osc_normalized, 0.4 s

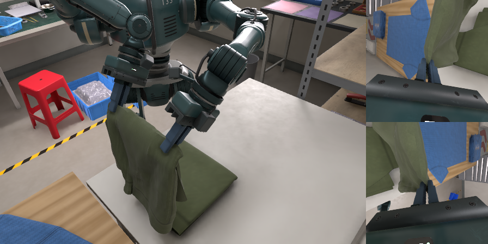R 471 -137 1113, 44 -44 -78, 44 -66 61, 7. L 643 -25 1111, 14 -62 -77, -43 66 -61, 7. Base. Camera 1069 -60 1525, -76 12 -63, 19 98 -4

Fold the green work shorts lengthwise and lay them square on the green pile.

[0.030, -0.061, -0.021, -0.029, -0.017, -0.022, 0.87, 0.044, -0.069, -0.022, -0.029, -0.016, -0.017, 0.89, 0.000, 0.000, 0.000]
